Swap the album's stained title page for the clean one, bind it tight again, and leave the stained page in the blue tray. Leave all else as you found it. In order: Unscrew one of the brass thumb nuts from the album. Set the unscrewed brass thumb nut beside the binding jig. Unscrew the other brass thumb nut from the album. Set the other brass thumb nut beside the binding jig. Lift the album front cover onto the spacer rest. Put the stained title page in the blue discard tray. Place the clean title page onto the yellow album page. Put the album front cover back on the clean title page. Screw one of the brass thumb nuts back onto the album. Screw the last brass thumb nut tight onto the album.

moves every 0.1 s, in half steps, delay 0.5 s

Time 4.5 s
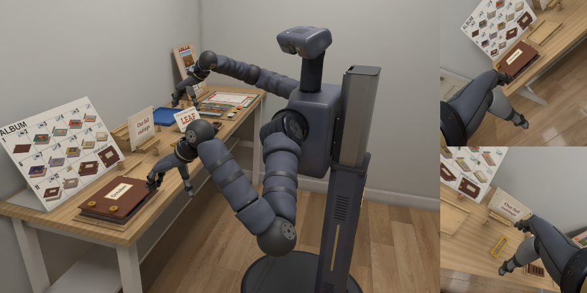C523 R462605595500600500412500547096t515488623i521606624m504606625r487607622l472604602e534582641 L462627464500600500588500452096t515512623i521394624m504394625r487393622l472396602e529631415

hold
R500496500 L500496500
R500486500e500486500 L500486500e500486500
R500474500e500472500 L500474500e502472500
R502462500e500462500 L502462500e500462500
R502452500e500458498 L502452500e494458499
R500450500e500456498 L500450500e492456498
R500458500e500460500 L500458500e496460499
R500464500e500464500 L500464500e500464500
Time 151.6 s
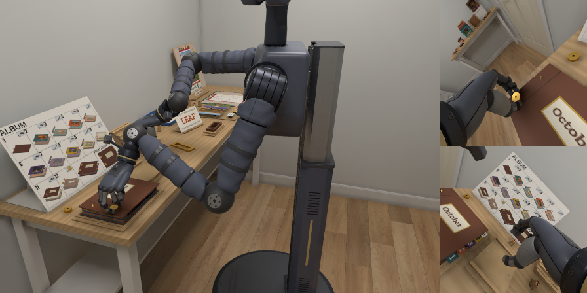C523 R423627541476597500403476501057t515511624i523582625m506583625r490540566l479539560e468565619 L416644470500600500551500586017t516470624i524437625m506438625r490457556l478459551e494633462

L495502487t500502500i500495500m500495500
L499502484
L507502479
L504502474
L496500472t499494499
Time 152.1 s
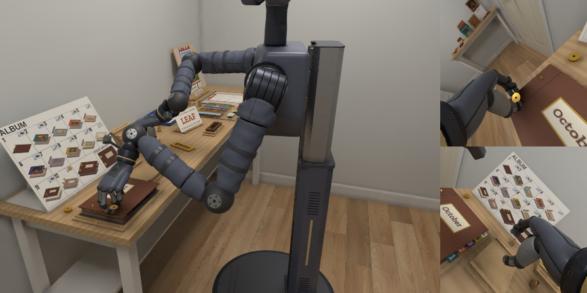C523 R423627541476597500403476501057t515511624i523582625m506583625r490540566l479539560e468565619 L415644469500600500551500586022t516474624i524436625m506437625r490457556l478459551e494633462

L486500472t500491498
L474500476t503489498
L465500490t506489498
L465498509i500499500m500499500r500500501
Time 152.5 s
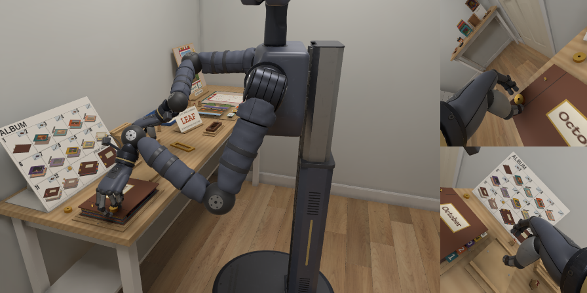C523 R423626541476597500403476501057t515511624i523582625m506583625r490540566l479539560e468565619 L416645465500600501551499586033t516481625i524433625m506433625r490457556l478459551e495633460

L478498528t508497500
L495500534
L512500529t501503501
L523500517t499505501e510506500
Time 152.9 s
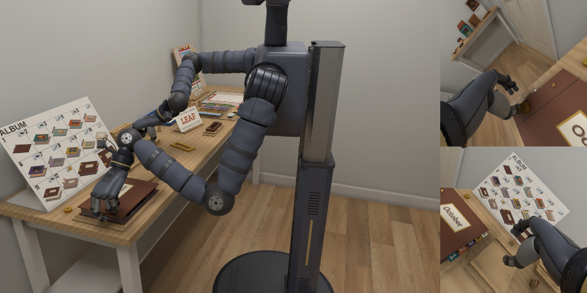C523 R423626541476597500403476501057t515511624i523582625m506583625r490540566l479539560e468565619 L412645461500600500551500586025t511473623i524433625m506433625r490457556l478459551e493632459

L527500508t497507502e516506493
L527500500t495507502
L525502489t492507501
L519500478t491503500
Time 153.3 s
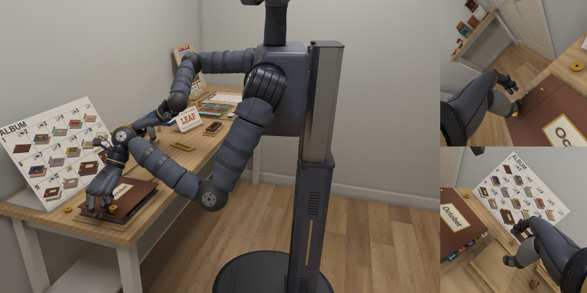C523 R422627541476597500403476501057t515511624i523582625m506583625r490540566l479539560e468565619 L410645467500600500551500586021t520468622i524432625m506432625r490457556l478459551e491631463

L508500471t492499499
L496500471t495495499
L485500474t498493499
L476498478t501491499
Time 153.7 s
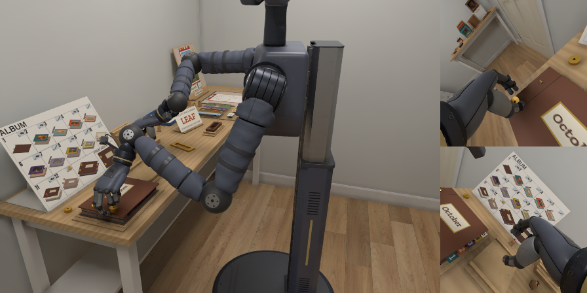C523 R422627541476597500403476501057t515511624i523582625m506583625r490540566l479539560e468565619 L414645468500600500551500586031t521478625i524432625m506432625r490457556l478459551e494633461

L467498491t505491499
L466498507t506492500
L476498526t509496500
L492498535t509500501
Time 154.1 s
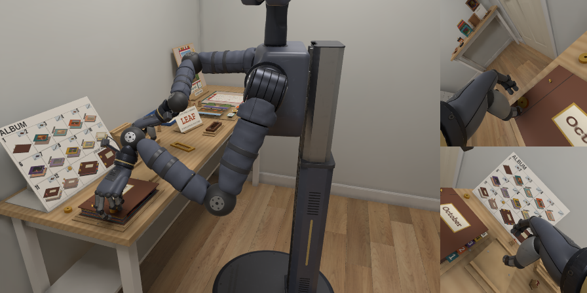C523 R423626541476597500403476501057t515511624i523582625m506583625r490540566l479539560e468565619 L415645463500600500551500586034t510481624i524432625m506432625r490457556l478459551e495633458

L512502531t507504501
L522502521t504506501
L527502510t500509502
L529502500t497509502
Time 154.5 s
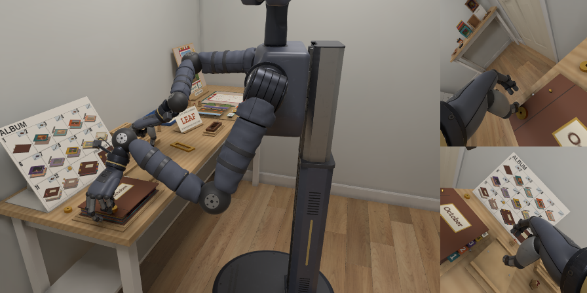C523 R422627541476597500403476501057t515511624i523582625m506583625r490540566l479539560e468565619 L409644463500600500551500586021t513468623i524432625m506432625r490457556l478459551e491631460

L525502489t493508502
L519500480t492505501
L508500473t491500500
L496500471t492496499e500494480
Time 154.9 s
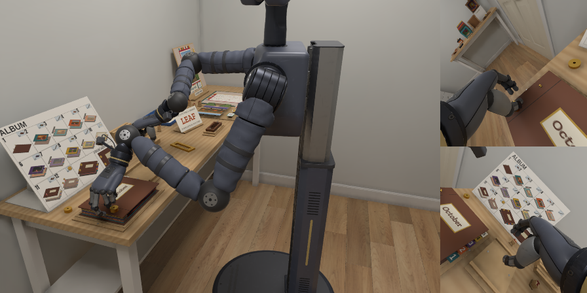C523 R422627541476597500403476501057t515511624i523582625m506583625r490540566l479539560e468565619 L412645468499600500551500586022t524469623i524432625m506432625r490457556l478459551e492632462

L486500472t494493498e492492482
L476498476t498489498
L467498491t503488498
L464498506t506490499
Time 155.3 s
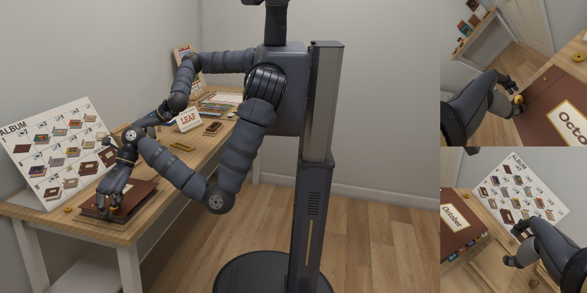C523 R423626541476597500403476501057t515511624i523582625m506583625r490540566l479539560e468565619 L416645465500600501551500586036t518483625i524432625m506432625r490457556l478459551e495633460

L476498524t509494500
L492498535t510499501
L512500531t506502501
L524502522t504506501
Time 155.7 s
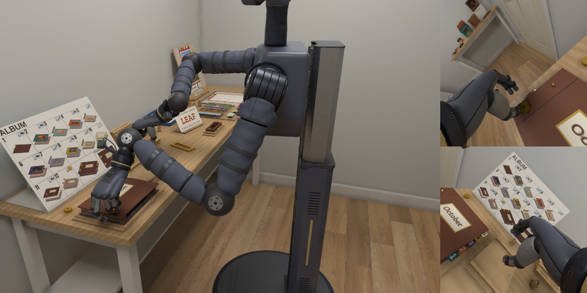C523 R423626541476597500403476501057t515511624i523582625m506583625r490540566l479539560e468565619 L412645461500600500551500586029t508476623i524432625m506432625r490457556l478459551e493632458

L529502508t500509502
L527502500t497510502
L525502489t493510502
L519502480t491508502
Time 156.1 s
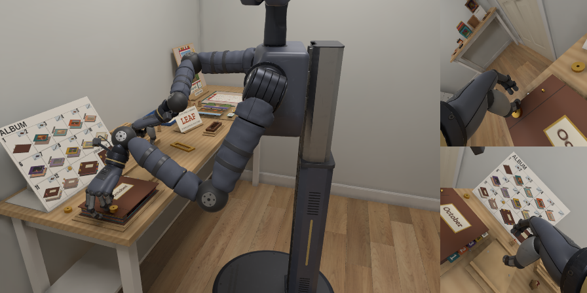C523 R422627541476597500403476501057t515511624i523582625m506583625r490540566l479539560e468565619 L409644467500600500551500586018t519465622i524432625m506432625r490457556l478459551e490631462

L508502471t490502500
L497502469t492497500
L486500470t494493499
L476500476t498489499
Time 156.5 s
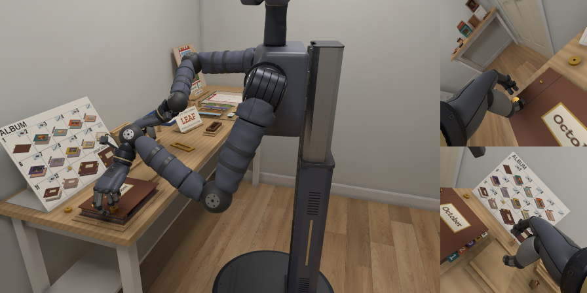C523 R422627541476597500403476501057t515511624i523582625m506583625r490540566l479539560e468565619 L414644468499600501551500586029t524476624i524432625m506432625r490457556l478459551e494633462

L469498491t503487499
L466498507t506489499
L476500524t509493499e477492511
L492500535t511498500
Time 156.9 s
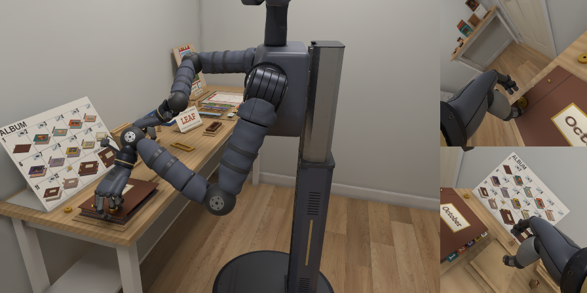C523 R423626541476597500403476501057t515511624i523582625m506583625r490540566l479539560e468565619 L415645463500600501551499586038t510485625i524432625m506432625r490457556l478459551e495633459

L512500531t507502500
L522500521t505506501
L529500508t500509502
L528500502t497509502
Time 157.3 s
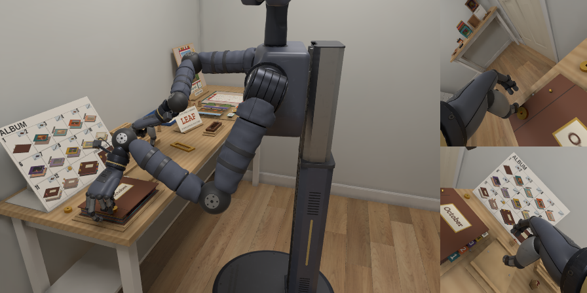C523 R423627541476597500403476501057t515511624i523582625m506583625r490540566l479539560e468565619 L409645463500600500551500586022t512469623i524432625m506432625r490457556l478459551e490631460

L523502505t494509502
L516502510t492507502
L509502508t492504501
Lt496499500m500499500r500502502l500501501
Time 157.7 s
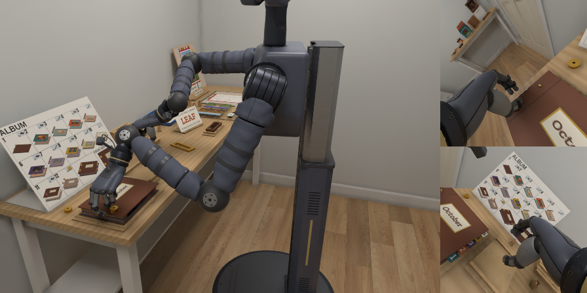C523 R422627541476597500403476501057t515511624i523582625m506583625r490540566l479539560e468565619 L412644468499600500551500586021t524468622i524432625m506432625r490457556l478459551e492632462

Lt499497500r500502504l501502505
Lt500497500r500502507
Lt500496500i500504500m500504500r500501508l501501507
L500502500t500495500i500505500
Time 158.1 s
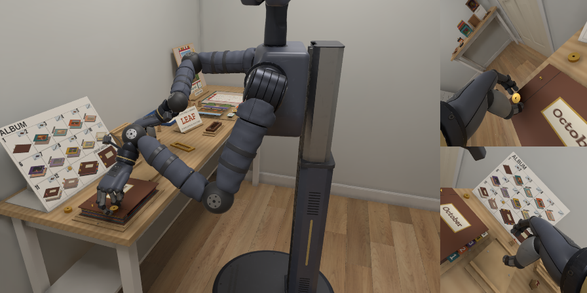C523 R423627541476597500403476501057t515511624i523582625m506583625r490540566l479539560e468565619 L416645470500600500551500586031t517478625i524432625m506432625r490457556l478459551e494633462

Lt500495500i500505500m500504500l500500503
Lt500495500i500505500m500504500
L500502500t500501500i500505500m500504500
Lt500496499i499502500m500501500
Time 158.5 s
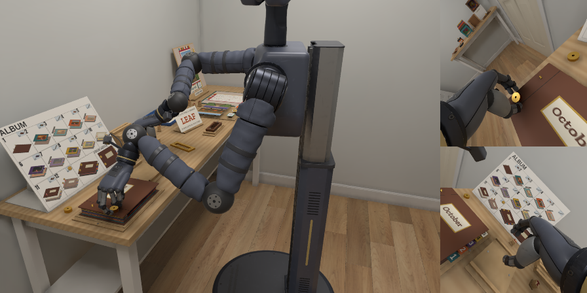C523 R423627541476597500403476501057t515511624i523582625m506583625r490540566l479539560e468565619 L416645470500600500551500586027t515474624i524432625m506432625r490460563l479461557e494633462

L500502500498506500500t501487496i499506498m500504498r500500498l500500498
L500502502498540500500t502478492i498509496m500508496r500500497
L500502500500576500500t502476492i498511496m500509496l501500497e538496428
L500500498502592500500m500510495r500500497
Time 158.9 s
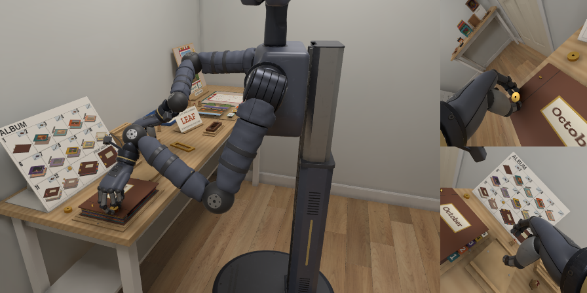C523 R423627541476597500403476501057t515511624i523582625m506583625r490540566l479539560e468565619 L415645470500600500551500586020t515472625i524437626m506436625r490460566l479461560e494633463

L500500498502596500500m500510496r500500497l501499497
L500500500500596500500
L500500500500596500500r500500497l500500498
L500500500500596500500i498511496l500500498
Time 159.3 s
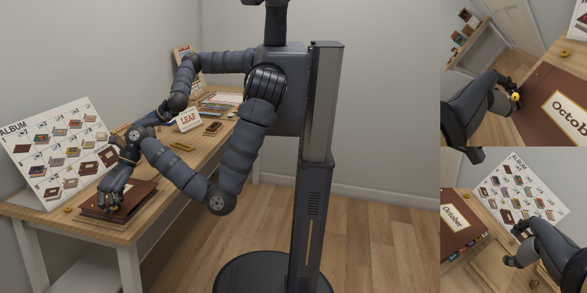C523 R423627541476597500403476501057t515511624i523582625m506583625r490540566l479539560e468565619 L415645470500600499573500568017t516469624i524438625m506437625r490460564l479461558e498633455

L500500500502598500500r500500497l500500498
L500500500502598498500
L500500500502596500500t500478493r499499498l500499498
L500500500502596500500e462460477
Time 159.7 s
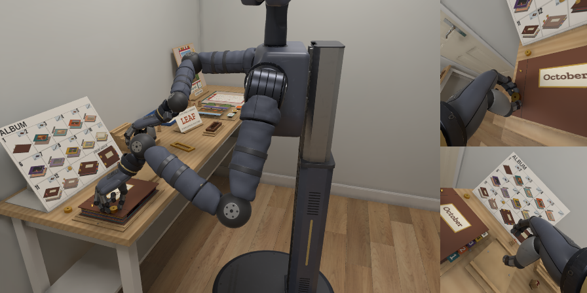C523 R423627541476597500403476501057t515511624i523582625m506583625r490540566l479539560e468565619 L415645470500600499600500503017t516469624i524438625m506437625r491460561l479460555e505627436

L500500500502596500500
L500500502500596500500t499482494i499508498m500509497r500499499l500499499
L500500502500588500500t499484495i499507498m500508497
L500500502502556500500t499485495m500507497r500498499
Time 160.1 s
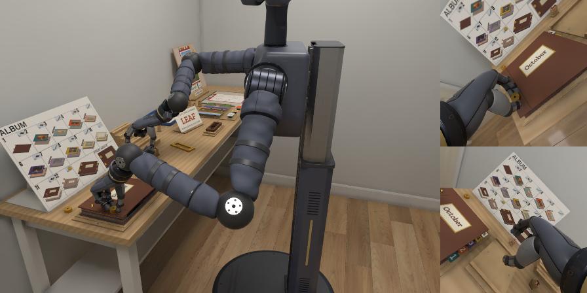C523 R423627541476597500403476501057t515511624i523582625m506583625r490540566l479539560e468565619 L416645470500600499577499436016t516469624i523439625m506437625r490460558l479460552e503615422

Lt499482494i499508497m500508497
L502500502500504500500t499480493i499510497
Lt500477492m499509496
Li498510497
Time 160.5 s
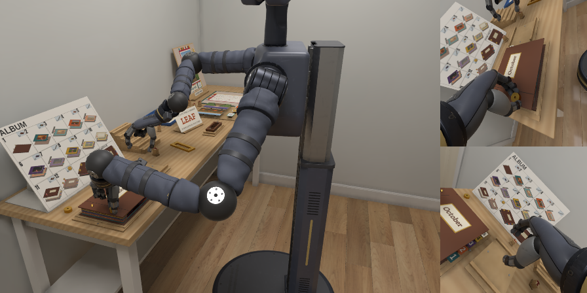C523 R422627541476597500403476501057t515511624i523582625m506583625r490540566l479539560e468565619 L415645470500600499517499402017t516470624i524438625m506437625r490459557l478458551e490609423

Lt500483494i498507497m500507497
L500498500t500494498i499502499m501502499
Lt500501500i500499500m501499500
L500494500t500502500i501498500m500498500
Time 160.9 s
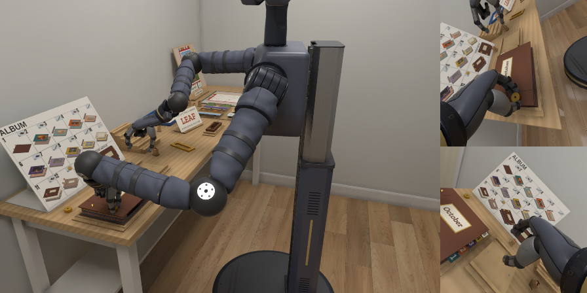C523 R423627541476597500403476501057t515511624i523582625m506583625r490540566l479539560e468565619 L415645470500600500508500400016t516470624i525439625m506438625r490457556l478458551e488609424

L502490500t500503500i500497500m500497500
L500476500t500504500i500496500m500496500
L498466502500498500500t499511500i500488500m500488500r500500503l500502504
L489474504500488500500t499511500i500487500m500488500r500501504l500501503
L476490509500474500500r500502507l501502506
L462500514500458500500r500501504
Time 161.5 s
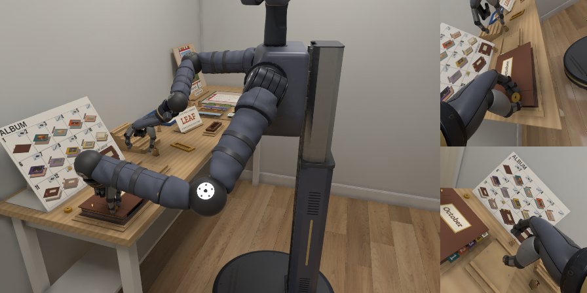C523 R422627541476597500403476501057t515511624i523582625m506583625r490540566l479539560e468565619 L416644470500600500508500400022t516473624i525436625m506435625r490457556l478458551e488608424

L451502518500446500500r500499503l500500503
L445500519500442500500r500500502l500500502
L444498521500442502500i499500500r500500502l500500502e488518528
L444500521500440502500
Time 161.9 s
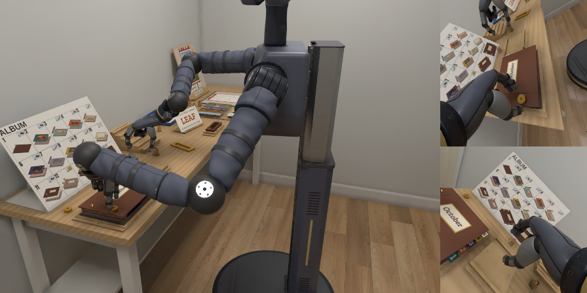C523 R423627541476597500403476501057t515511624i523582625m506583625r490540566l479539560e468565619 L413639471500600500518500402045t515483624i524423625m506423625r490459560l478460555e487607424

L444500521500440502500r500501501
L444500521500442500500r500501501
L444500521500442500500
L444502521498440502500r500500501
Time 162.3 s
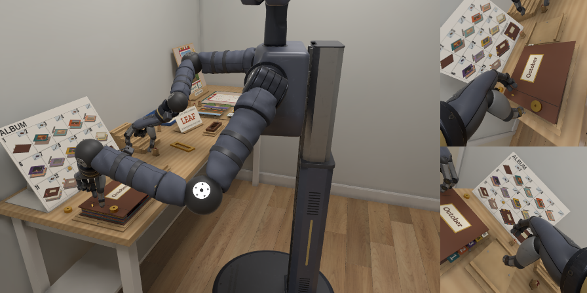C523 R423627541476597500403476501057t515511624i523582625m506583625r490540566l479539560e468565619 L401639475501600500557500418048t515485624i524422625m506422625r490459564l478461558e484610429

L445504519498440502500
L447516519500440502500
L447528519500444502500
L458528515498456500500
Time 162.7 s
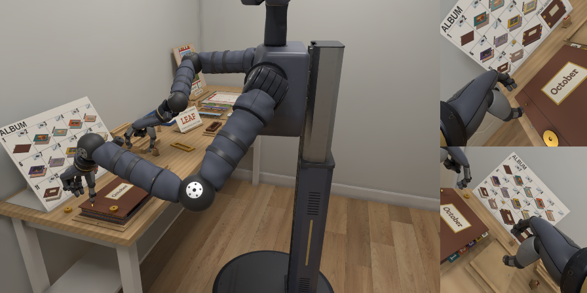C523 R423627541476597500403476501057t515511624i523582625m506583625r490540566l479539560e468565619 L389640479501600501587500450048t515485624i523422625m506422625r490460565l478461559e479613437

L473522511498470500500
L487514505498484502500
L496506501500492502500
L498502500500496500500
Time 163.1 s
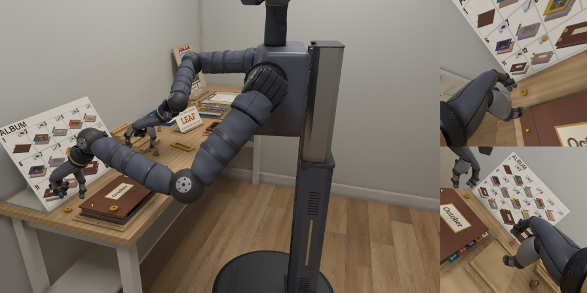C523 R423627541476597500403476501057t515511624i523582625m506583625r490540566l479539560e468565619 L377643483500600501600500492048t515485624i523422625m506422625r490460566l478461559e473615450

hold
hold
hold
hold
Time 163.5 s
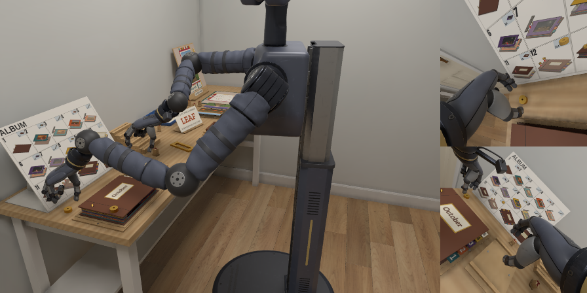C523 R423627541476597500403476501057t515511624i523582625m506583625r490540566l479539560e468565619 L373646485500600500600500508048t515485624i523422625m506422625r490460566l478461559e470615456

L500514500t500495500i500505500m500504500
L500528500
L502534500t500495500m500504500
L500530500t500496500i500504500m500504500
L500524500t500496500i500504500m500504500
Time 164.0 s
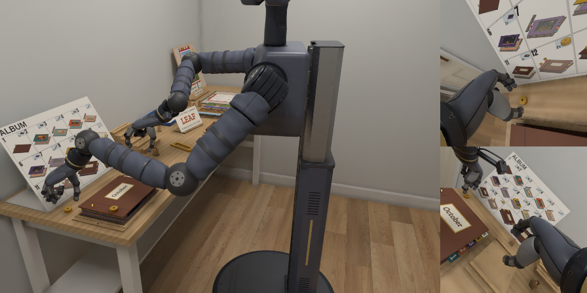C523 R422627541476597500403476501057t515511624i523582625m506583625r490540566l479539560e468565619 L373646485500600500600500508048t515485624i523422625m506422625r490460566l478461559e470615456

L502516500t500496500i500504500m500504500
L502508500t500496500i500504500m500504500
L500502500t500496500i500504500m500504501
Lt500496500i500504500m500504501
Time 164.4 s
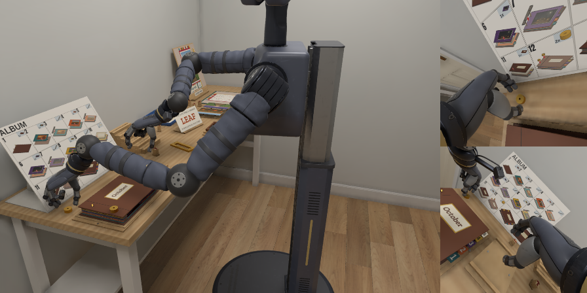C523 R422627541476597500403476501057t515511624i523582625m506583625r490540566l479539560e468565619 L373652485500600500600500508039t515480624i523426625m506426625r490460566l478461559e471616457

Lt500496500i500504500m500504500
Lt500496500i500504500m500506500
Lt500495500i500504500m500506500
Lt499500500i501500500m500505500
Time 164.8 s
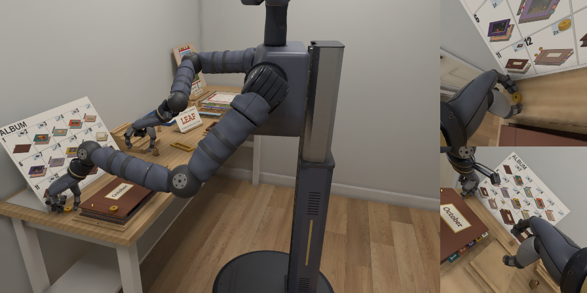C523 R422627541476597500403476501057t515511624i523582625m506583625r490540566l479539560e468565619 L373655485500600500600500508029t515475624i523432625m506431625r490460566l478461559e472617457

Lt500496499i500501500m500501499
L500492500t501490497i499504499m500503498r500500498l500500499
L500482500t501488497i499505499m500504498r500500497l501500497
L504466499500494500500t500491498i499504499m500504498
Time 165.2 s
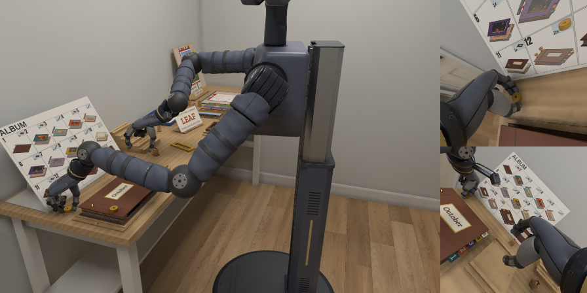C523 R423627541476597500403476501057t515511624i523582625m506583625r490540566l479539560e468565619 L373655485500600500600500508020t515472625i523436625m506437626r490460566l478461559e472617457

L513452495500486500500t500491498i499505499m500505498r500500497
L520442492500478500500i499505498r500500497l501500498
L527442489500472500500t500490497l500500498
L529462488500468500500t501488497i500505498r500500497l500500498
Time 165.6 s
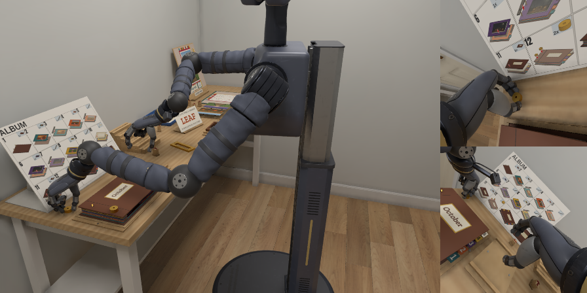C523 R422627541476597500403476501057t515511624i523582625m506583625r490540566l479539560e468565619 L373654485500600500600500508018t515470624i524436626m506438626r490460565l478461559e471616457

L534486487500464498500t501487496i499506498m499506497l500500498
L534500487500462498500t501486496m499507497r500499497l500499498
L533500489498462500500l500499498
L534500487498462500500t501487496r500499498
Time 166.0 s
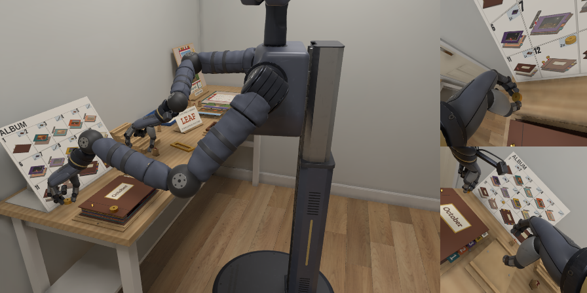C523 R423627541476597500403476501057t515511624i523582625m506583625r490540566l479539560e468565619 L376643483500600500598500521018t515470624i523437625m507438625r490460561l479461555e471616457

L534498487500464500500r499499498l500499499
L534500487500464500500
L534500487500462498500
L534500487500462498500r500498499l500499499
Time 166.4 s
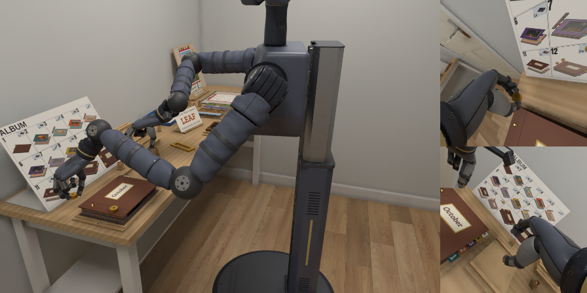C523 R422627541476597500403476501057t515511624i523582625m506583625r490540566l479539560e468565619 L383640481500600500589500547017t515470624i523437625m506438625r490459558l479460553e474619459

L531500488498464500500
L524500491498472500500
L518500494500482498500
L509500496500490498500
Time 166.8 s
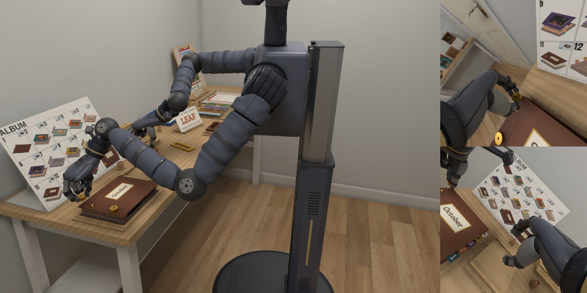C523 R423627541476597500403476501057t515511624i523582625m506583625r490540566l479539560e468565619 L391640477499600500572500570017t515470624i523437625m506438625r490458556l478459552e476622461

hold
hold
L502500500e499498494
Le499498494
